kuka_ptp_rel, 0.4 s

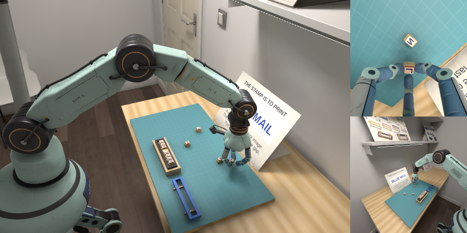R joints 15 46 72 3 53 -24, 578 -155 58, 1 0 -100, 99 14 1, 19, tips 0 -19 146, 16 11 147, -12 7 144. Torso joints 252. Base. Camera 169 -698 755, 26 76 -60, 94 -35 -3

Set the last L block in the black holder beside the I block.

PTP_REL {A1 0.02, A2 -0.24, A3 0.10, A4 0.00, A5 0.13, A6 -0.01}
GRIP(4.0)
SET_index({index_x 0.5, index_y -0.8, index_z -1.1})
